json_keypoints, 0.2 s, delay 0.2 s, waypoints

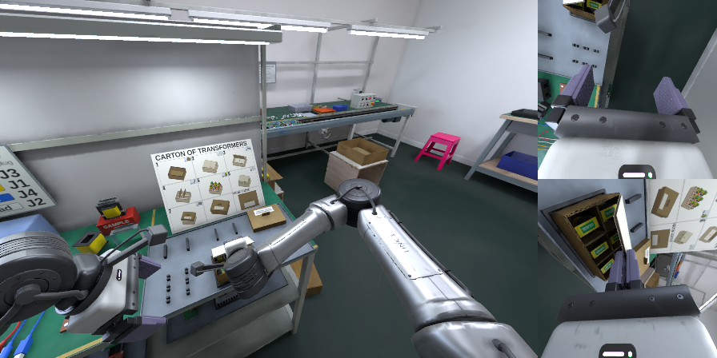R 538 -213 129, 75 -25 -62, 58 -20 79, 3. L 485 -9 253, -4 -41 -91, -97 24 -6, 94. Base. Camera 225 -61 610, 61 -57 -55, -69 -73 0
{"right": {"points": [448.3, -182.1, 203.2, 531.0, -210.3, 120.2, 544.6, -214.9, 138.5]}, "left": {"points": [490.3, 40.0, 362.6, 430.0, 4.2, 249.7, 540.4, -23.1, 257.0]}, "base": [0.0, 0.0, 0.000]}

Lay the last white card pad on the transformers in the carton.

{"right": {"points": [448.2, -183.7, 199.5, 530.3, -211.8, 115.7, 544.9, -216.8, 135.4]}, "left": {"points": [490.2, 39.9, 362.7, 430.0, 4.2, 249.8, 540.4, -23.1, 257.1]}, "base": [-0.2, -0.5, 0.000]}
